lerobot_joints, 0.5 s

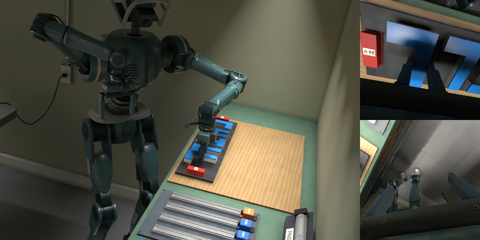R joints -30 133 38 110 -56 78 -138, 406 -264 288, 0 0 -100, 0 -100 0, 110. L joints 77 33 -90 97 -102 85 -75, 459 125 60, 0 2 -100, -65 76 1, 28. Torso joints 450. Base. Camera 1728 -979 977, -72 55 -42, 55 82 12
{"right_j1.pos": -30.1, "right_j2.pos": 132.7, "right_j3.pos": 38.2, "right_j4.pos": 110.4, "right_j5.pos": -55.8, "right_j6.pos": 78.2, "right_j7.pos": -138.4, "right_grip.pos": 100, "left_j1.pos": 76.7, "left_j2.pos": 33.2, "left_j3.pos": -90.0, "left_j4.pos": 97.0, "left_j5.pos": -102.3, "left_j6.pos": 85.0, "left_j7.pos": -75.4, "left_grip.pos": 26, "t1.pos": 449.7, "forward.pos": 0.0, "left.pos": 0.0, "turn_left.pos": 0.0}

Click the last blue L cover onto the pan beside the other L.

{"right_j1.pos": -30.1, "right_j2.pos": 132.7, "right_j3.pos": 38.2, "right_j4.pos": 110.4, "right_j5.pos": -55.8, "right_j6.pos": 78.2, "right_j7.pos": -138.4, "right_grip.pos": 100, "left_j1.pos": 75.9, "left_j2.pos": 33.6, "left_j3.pos": -90.3, "left_j4.pos": 97.2, "left_j5.pos": -103.2, "left_j6.pos": 83.9, "left_j7.pos": -75.3, "left_grip.pos": 17, "t1.pos": 449.6, "forward.pos": 0.1, "left.pos": -0.1, "turn_left.pos": 0.0}
